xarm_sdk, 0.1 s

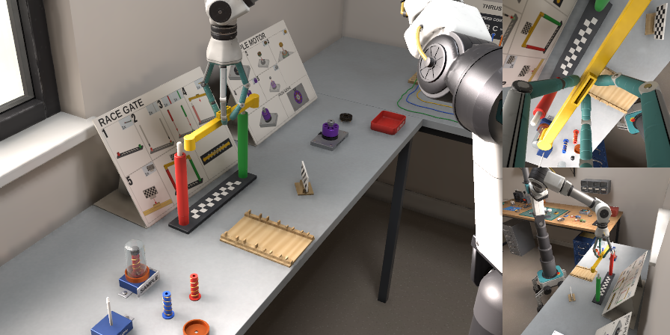R 255 -760 268, 0 0 -100, -65 76 0, 23, tips 0 -17 201, 15 10 200, -16 9 200. Base. Camera 631 589 957, -27 -82 -51, -95 31 1
arm.set_servo_cartesian([255.2, -759.6, 268.1, -179.9, 0.0, -139.8])
arm.set_gripper_position(110)
arm.move_thumb(0.0, -16.9, 201.2)
arm.move_index(14.7, 9.7, 200.0)
arm.move_middle(-16.2, 9.0, 200.2)
base.move(0.0, 0.0, 0.0)

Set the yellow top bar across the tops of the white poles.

arm.set_servo_cartesian([271.7, -788.4, 278.3, -179.9, 0.0, -140.6])
arm.set_gripper_position(40)
arm.move_thumb(0.0, -6.6, 198.2)
arm.move_index(12.4, 2.3, 198.2)
arm.move_middle(-14.7, 2.3, 199.0)
base.move(0.0, -0.1, 0.0)
